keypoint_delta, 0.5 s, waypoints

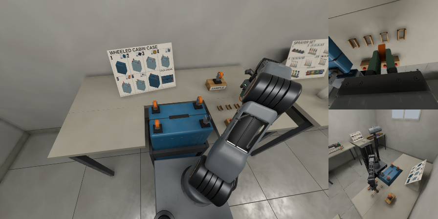R 484 498 495, 0 100 1, 99 -1 12, 16. Base. Head -5 52. Camera 610, 0 79 62, 100 0 0

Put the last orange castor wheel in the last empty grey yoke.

R420443459516499502485499498 B500500500 E500500
